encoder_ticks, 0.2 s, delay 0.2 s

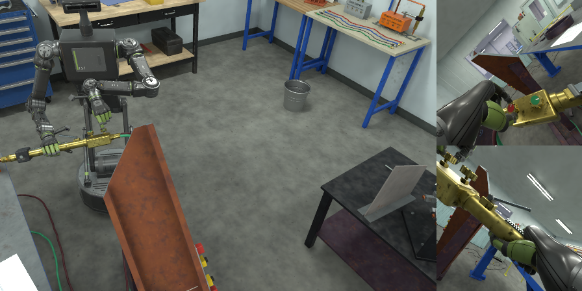R joints 19 20 -23 91 3 -9 24, 633 -134 948, 76 28 -58, 56 16 81, 0, tips 76 58 100, 20 33 82, 6 28 75, -8 25 73, -19 25 73. L joints 75 21 -80 110 13 -109 86, 550 80 1057, 41 20 -89, -85 -26 -45, 9, tips 17 -32 124, 18 -66 126, 6 -45 63, -10 -43 56, -22 -42 51. Torso joints 465. Base. Camera 1972 313 2141, -74 18 -65, 18 98 6
2261,2279,1785,3078,2082,1945,2324,0,76,58,100,20,33,82,6,28,75,-8,25,73,-19,25,73,2899,2291,1135,3295,2191,811,3024,9,17,-32,124,18,-66,126,6,-45,63,-10,-43,56,-22,-42,51,465,0,0,2048

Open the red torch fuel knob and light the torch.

2263,2288,1781,3086,2104,1930,2343,0,68,79,89,20,31,80,6,29,71,-8,25,70,-16,25,68,2895,2290,1134,3293,2188,813,3025,0,21,-57,114,20,-41,116,6,-45,63,-10,-43,56,-21,-41,51,466,0,0,2048
